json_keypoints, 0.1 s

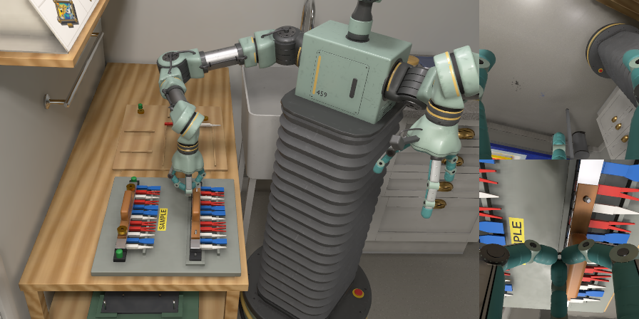R 479 -253 898, 0 0 -100, -27 96 0, 6, tips 0 -11 132, 10 6 132, -10 5 132. L 512 367 1260, 0 0 -100, 0 -100 0, 142, tips 0 82 147, 71 -41 147, -71 -41 147. Base. Camera 1352 494 1818, -69 -45 -57, -59 81 7
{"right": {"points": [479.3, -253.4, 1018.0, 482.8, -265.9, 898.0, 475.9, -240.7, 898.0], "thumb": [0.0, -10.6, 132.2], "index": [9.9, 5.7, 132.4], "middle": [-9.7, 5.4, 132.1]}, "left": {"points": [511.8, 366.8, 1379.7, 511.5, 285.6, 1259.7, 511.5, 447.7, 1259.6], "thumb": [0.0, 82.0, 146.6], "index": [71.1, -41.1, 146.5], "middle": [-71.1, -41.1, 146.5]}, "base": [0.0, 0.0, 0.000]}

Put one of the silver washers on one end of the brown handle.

{"right": {"points": [529.9, -195.5, 1018.6, 531.9, -205.2, 898.6, 527.6, -185.6, 898.6], "thumb": [0.0, -7.7, 130.3], "index": [5.9, 3.1, 129.6], "middle": [-5.8, 3.7, 129.6]}, "left": {"points": [511.6, 367.1, 1379.6, 511.5, 285.9, 1259.7, 511.5, 448.0, 1259.5]}}
